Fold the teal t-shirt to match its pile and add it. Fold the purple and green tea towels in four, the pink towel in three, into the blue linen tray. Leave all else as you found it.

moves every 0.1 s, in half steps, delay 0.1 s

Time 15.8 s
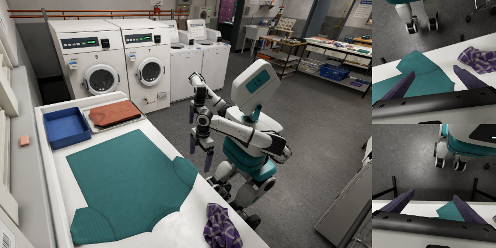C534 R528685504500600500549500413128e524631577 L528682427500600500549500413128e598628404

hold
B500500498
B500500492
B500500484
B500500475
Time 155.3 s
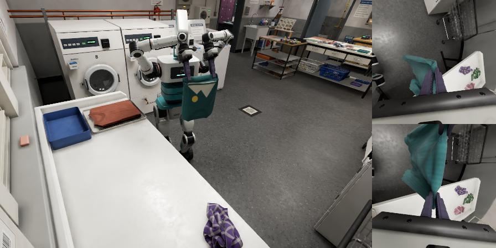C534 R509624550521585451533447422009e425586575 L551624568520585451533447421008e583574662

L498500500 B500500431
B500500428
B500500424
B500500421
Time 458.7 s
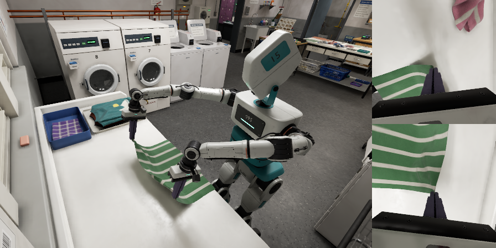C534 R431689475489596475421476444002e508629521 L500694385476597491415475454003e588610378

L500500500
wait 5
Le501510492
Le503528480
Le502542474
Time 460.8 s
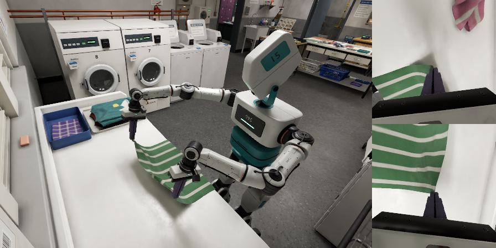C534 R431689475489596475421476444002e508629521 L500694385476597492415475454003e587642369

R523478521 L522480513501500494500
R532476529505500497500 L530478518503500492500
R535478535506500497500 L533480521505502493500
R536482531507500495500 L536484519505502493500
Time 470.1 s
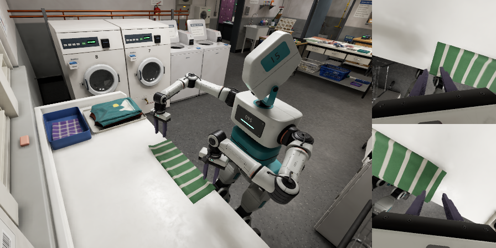C534 R470702504500600501417500556054e515628564 L542697412501600500412500548040e596643362

hold
hold
R498506498500504500500 L496510499500504500500
R499512496500508500500 L494518501500508500500
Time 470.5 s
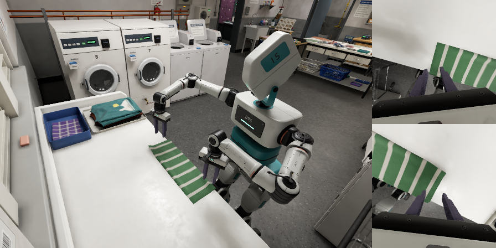C534 R469701504500600500418500557054e515629564 L542696412500600500413500549040e596643362

R499520496500514500500 L491526505500512500500
R499526496498520500500 L489534507500516500500
R499528494498522500500 L487538506500518500500
R499528494498522500500 L487536506500518500500
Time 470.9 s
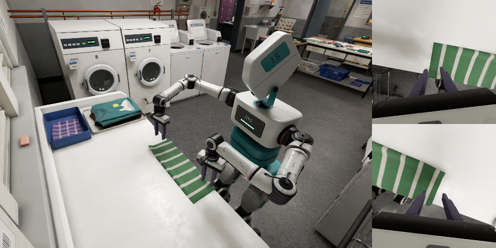C534 R469705503501600500424501565054e514630563 L540702412500600500417500556040e595645362

R501528496498520500500 L487536506500518500500
R500528498498520500500 L489538507500518500500
R500526498500516500500 L487536508500516500500
R500528498500510500500 L487536508500512500500
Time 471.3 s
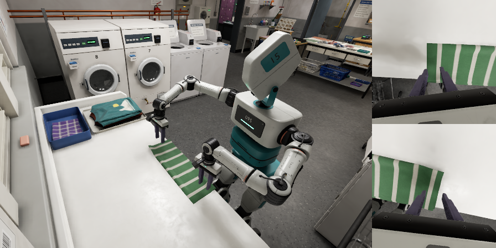C534 R469711502501600498435502576054e514632562 L537710414500600500426500567040e593649364

R500530498498506500500 L487536508500510500500
R500528500498506500500 L487534508502510502500
R500524500 L491528509500508502500
R500516500500502500500 L493518505500506500500
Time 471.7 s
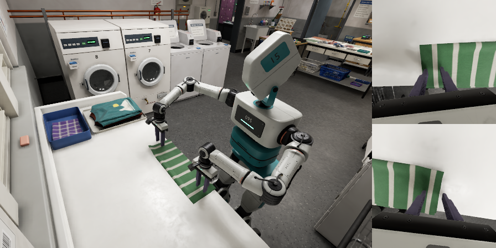C534 R469718502501600498441502580054e513635562 L534719416500600500432500574040e591653367

R500508500 L495508503
hold
hold
hold
R500504500 L500504500
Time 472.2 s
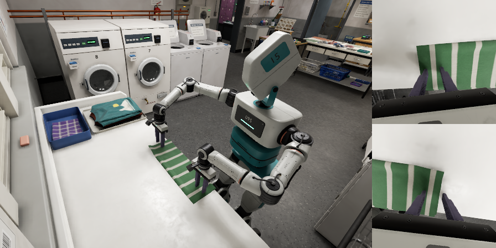C534 R469720502501600498441502581054e513635562 L533720416501600500434500575040e590654368

R500514500 L500510500
R500518500 L500512500
R500514500 L500510500
R502514500
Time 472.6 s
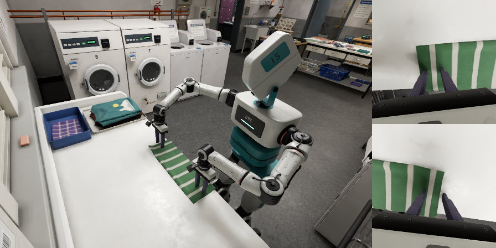C534 R469721502501600498441502581053e513636561 L533721416501600500434500575040e590654368

L500510500
R502514498502500498493
R503512496
R505512495500500500486
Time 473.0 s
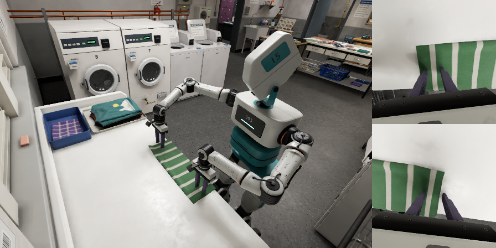C534 R469721502501600497441503580053e513636561 L533721416500600500434500575040e590654368

R505510495
R507510493500500500479
R505510497 L500508500
R505512497502500500490
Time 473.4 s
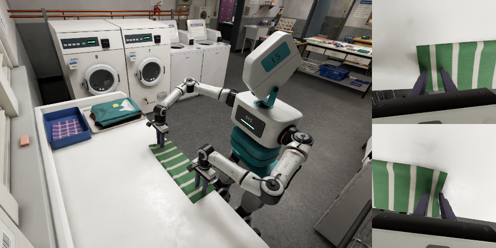C534 R470721500501600497441503580032e513636561 L533721416500600500434500575040e590654368

R505512495502500498490
R502512498502500498495
R505510497 L500510500
R505512497502500500492
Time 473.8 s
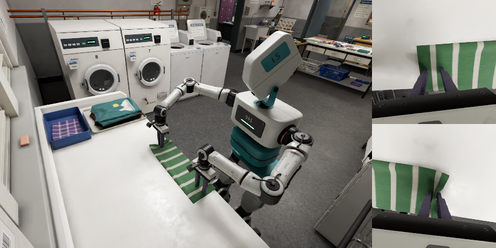C534 R471721499502600497441503580018e512636560 L533721416500600500434500575040e590654368

R505512495
R505512497500500500494
R505510495
R505512495
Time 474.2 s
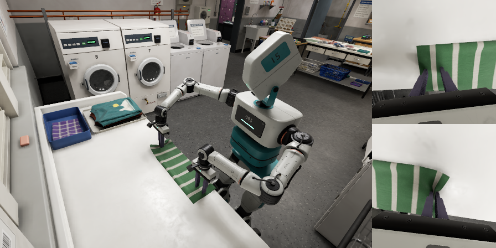C534 R472721499501600497441503580007e512636560 L533721416500600500434501575040e590654368

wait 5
L500508500
hold
R504514501 L502510500
R508514503 L506510503
R511514506 L509510505
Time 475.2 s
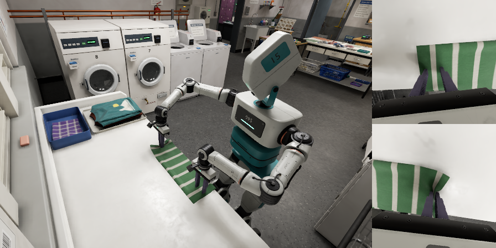C534 R472721498501600497441503580007e512636560 L533721416500600500434500575040e590654368

R515512510 L513510508
R514512512 L513510510
R514512512502500498500 L513510510
R511514510 L511510508
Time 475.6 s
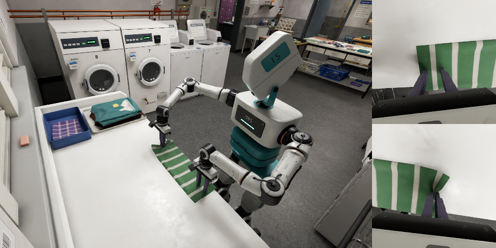C534 R474721499501600497441503580007e513636562 L535721417500600500434500575040e591654367

R509512507 L509510505
R507512507
hold
hold
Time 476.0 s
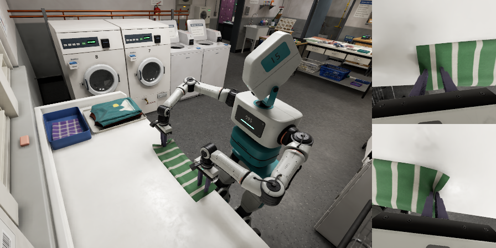C534 R476721500501600497441503580007e514636564 L537721419500600500434500575040e591655367

hold
R506500499 L504500503502500500503
R511488491504502499500 L504488501502500500505
R515468480504502501500 L503472496
R518452472504500503500 L503460492500502500505
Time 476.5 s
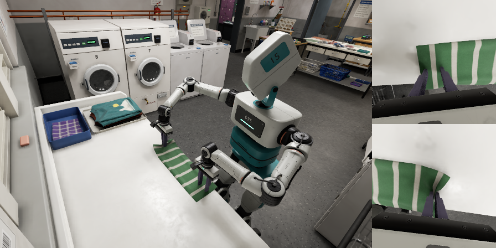C534 R477720499502600499441502581006e514636563 L537720419500600500434500575045e591654367

R521450469504500501500 L508458489
R521454467 L508458485500504500500
R523454463 L513460478502504498500
R526456461500500500500 L520462471500504498500
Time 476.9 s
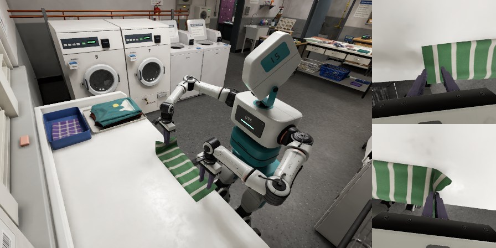C534 R482709492501600501441500581006e513631559 L539710416500600500436500577046e593650365

R528458461 L527464463500506500500
R528460461 L530466460500506500504
R528460461 L530468458500506500500
R528460459e496472469 L532468458500506500505
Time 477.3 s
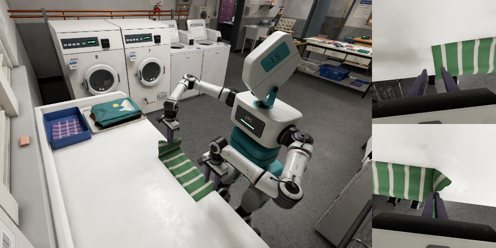C534 R487701484501600501441500581006e511627555 L544703409500600501438500579046e600646359

R528460459 L532470456500506498500
R526458459 L533472454500508498503
R526454461 L533474450500510500500
R528452461 L538474447500510500500
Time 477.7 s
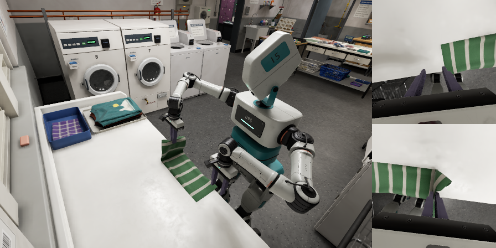C534 R494690475501600501441500581006e511622548 L552696398500600501444499583054e609643354

R528452459 L540474445498510500500
R528452459 L540474445498510498505
R528460461 L538478447500510498500
R528466461 L533484452500510500500
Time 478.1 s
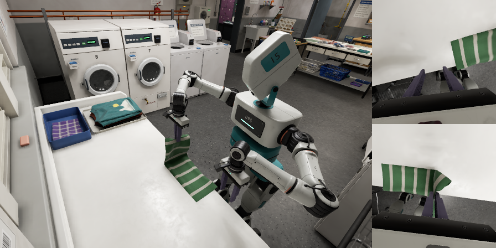C534 R500680466501600501441500581006e511617541 L560690386500600501450500587059e622641350

R528480459 L529490464500510500500
R528492459502500500500 L524494471500510500500
R526508459504500503500 L519498478500508502500
R528520459505500505500 L515500482499506504500
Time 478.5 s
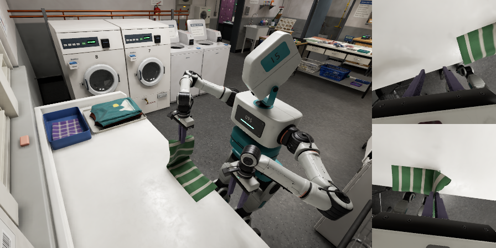C534 R505676458501600501441499581006e511613532 L566688379499600501456499590059e632641348

R530534460505500505500 L512500484499506504500
R530542458503500505500e505502448 L512500488499506504500
R528546457503500505500 L512500489501504504500
R528546459505500505500 L512500489501504504500
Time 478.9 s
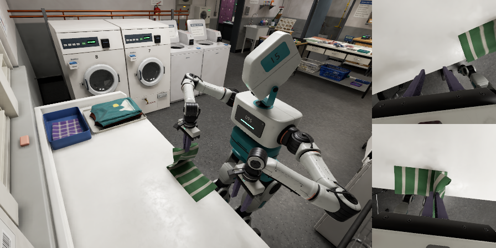C534 R512683449497600505441494581006e512614521 L569688376496600501461498592059e638641347

R530548462506500503500 L509502493501506504500
R528546461504500503500 L507502495499506504500
R528542461502500502500 L507500495499504504500
R528542461502500502500 L507500495499504504500
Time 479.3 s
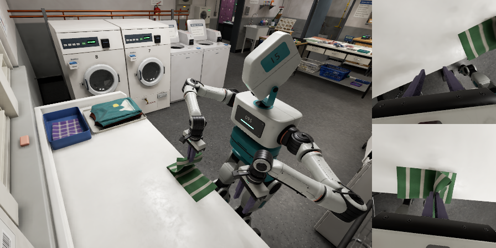C534 R518694440495599510442489581006e514617509 L571688374493600501465496593059e643641347

R528542461503500505500 L506500497502506502500
R528542461 L506500497500506502500
R528542461502500502500 L505500497500504502500
R527542463502500502500 L505500497499504504500
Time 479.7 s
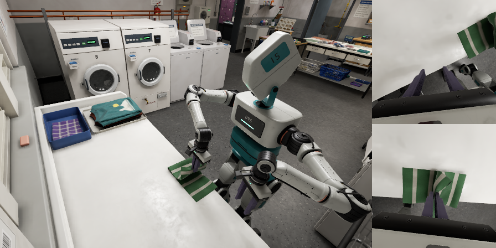C534 R525703431493599512442486580006e517621497 L572688373491600502468495595059e646641347

R527542463502500502500 L505500497499504504500
R525542465502498502500 L504500499500504502500
R520536472502498502500 L502500500502504502500
R515526480502500502500 L500500500502504502500
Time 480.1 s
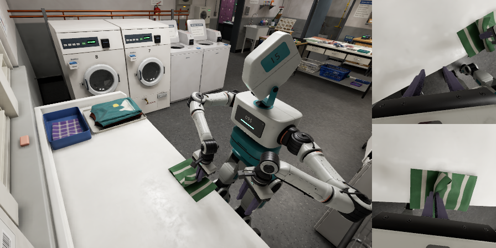C534 R530712424491599514442483580006e522627487 L573688373489599502472495596059e649641348

R508512489 L502500500500502500500
hold
hold
R500500500
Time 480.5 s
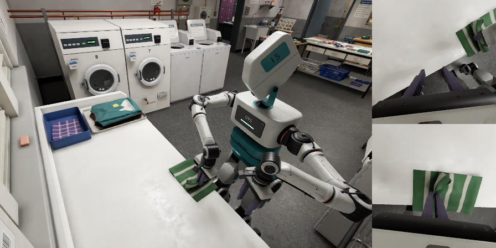C534 R532715422490598515442482580006e524629483 L573688373488599503473494596059e650642348

hold
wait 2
R505500497
R509500491
R512500484
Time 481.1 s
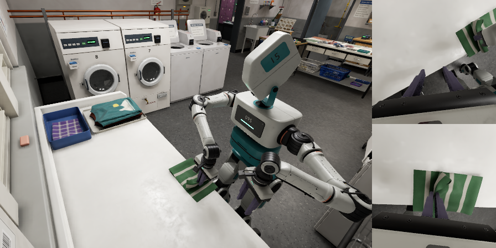C534 R532715421490598515442483580006e524629483 L573688373488599503473494596059e650642348

R515502480
R514504484
R512504486
R510508489496500499500
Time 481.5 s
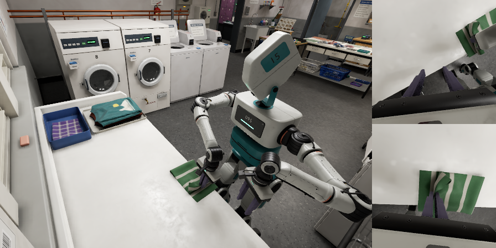C534 R535715418490598515442483580006e527630479 L573688373488599503473494596059e650642348

R509514491
R505516495496500497500
R503514494496500497500
R500508498
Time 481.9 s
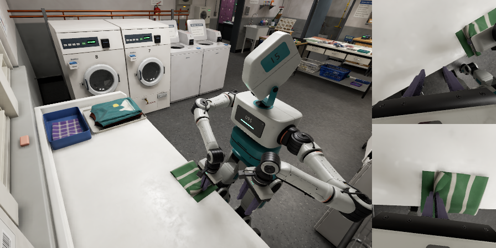C534 R537718416491599512442485580006e528632478 L573688373488599503473494596059e650642348

hold
hold
R502500498496498497505
R503498496491498495516
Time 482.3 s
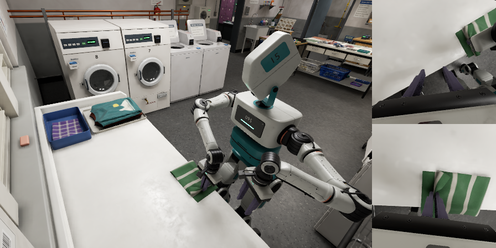C534 R537719415492599512442486580006e527633479 L573688373488599503473494596059e650642348

R503498494489500492500
R503498492491500493520
R505500493491500493500
R507500493491500493505
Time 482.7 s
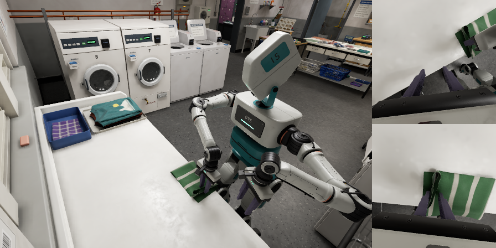C534 R538718414497600504441495581028e524633482 L573688373488599503473494596059e650642348

R505500495491500493500
R505500495491500493500
R503500496
hold
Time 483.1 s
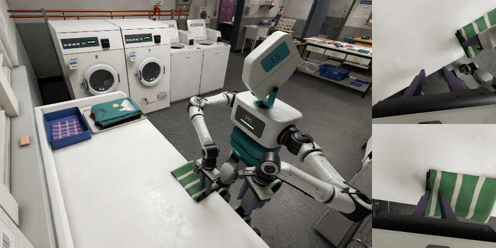C534 R539718413502600497441503581033e521634486 L573688373488599503473494596059e650642348

hold
hold
hold
R507500491496500497500
R513500482493500495500
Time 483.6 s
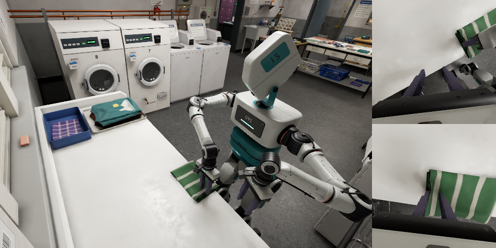C534 R539718413502600497441504581033e521634486 L573688373488599503473494596059e650642348

R515500480493500495500
R515500480493500495500
R515502480491500495500
R515500480491500495500
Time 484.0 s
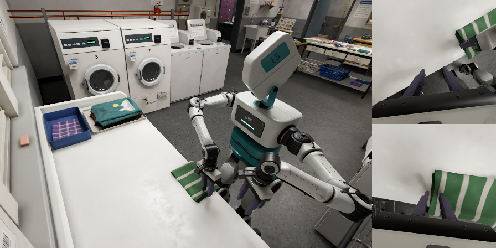C534 R542718409506599492441510580033e521635486 L573688373488599503473494596059e650642348

R515498480493500495500
R515498478493500495500
R515498478493500495500
R515498482495500495500
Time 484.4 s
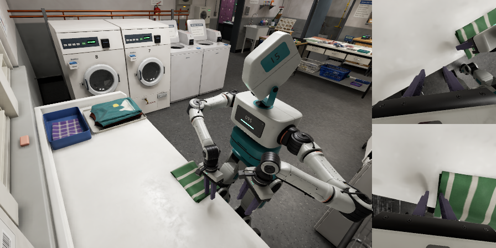C534 R545718404510599486442517579033e521637485 L573688373488599503473494596059e650642348

R510500489
R503500496
R500500500498500500500
hold
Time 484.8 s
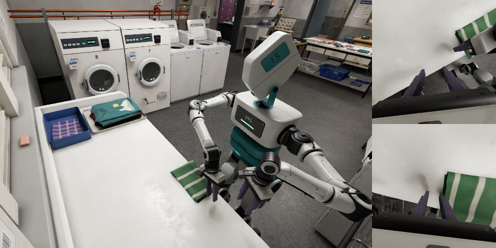C534 R547718401512598484442520579033e522638484 L573688373488599503473494596059e650642348

hold
R498484500500500500503
R498466500500500500505
R499450504
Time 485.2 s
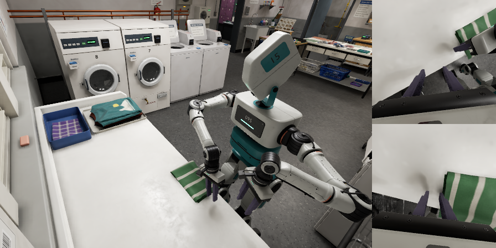C534 R547718402512598483442521579033e522637485 L573688373488599503473494596059e650642348

R499444506
R497448508
R495458509502498502506
R492466517501494504500
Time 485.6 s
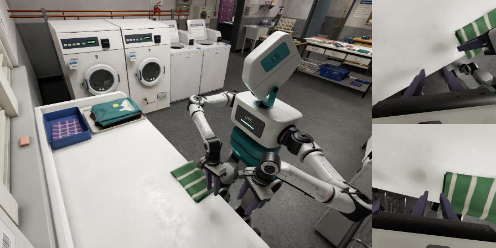C534 R547705403512598483442521579038e521631487 L573688373488599503473494596059e650642348

R488470525501490506503
R485474536501490508500
R480476544499490508503
R477480551499488508500e479476550
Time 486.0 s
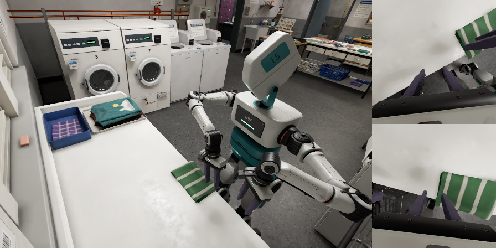C534 R544699408508598484437518575047e519626491 L573688373488599503473494596059e650642348

R472482559501488508503e480474554
R471486567501490506500
R468490570501490506500
R471494561501492506500
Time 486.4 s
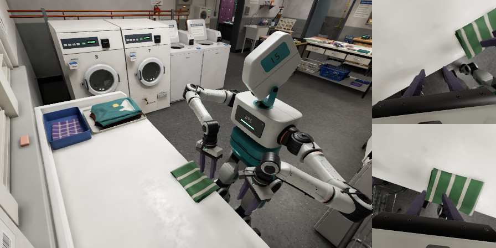C534 R539695419504599483430515570053e514621503 L573688373488599503473494596059e650642348

R480498546501494504500
R491500523
R497500508
hold
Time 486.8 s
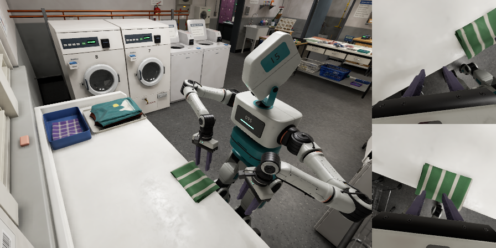C534 R534694430501599483426512566053e511620513 L573688373488599503473494596059e650642348

hold
B498500500
B491500502
B478500507
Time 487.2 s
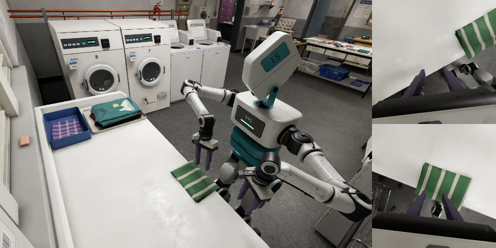C534 R534694431501599484426512566053e512620513 L574688373488599503473494596059e650642348

B463500511
B451499514
B445499516
B445499516
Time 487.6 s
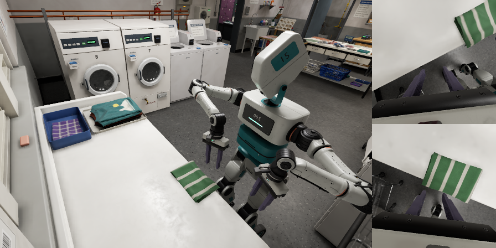C534 R551694436502599484424512564053e523620517 L593688379488599502469494595059e666642355

B450499515
B460500512
B474500508
B490500503
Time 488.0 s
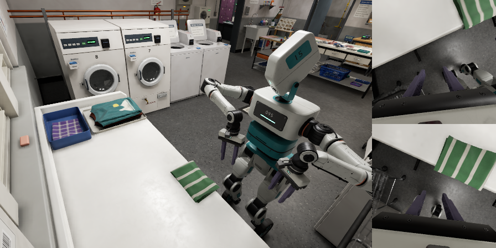C534 R571694443502599484421512560053e541620523 L615688388488599501465494594059e691642368

hold
hold
hold
hold
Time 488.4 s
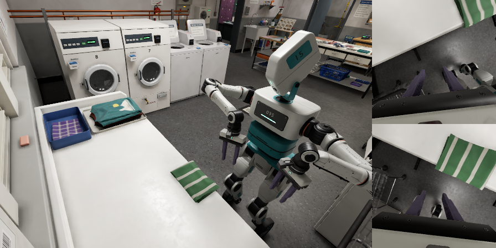C534 R571694443503599484421512560053e543620524 L616688389488599502465494594059e694642370

hold
L498500500
hold
hold
R486502512499494504503 L485502508498506502503
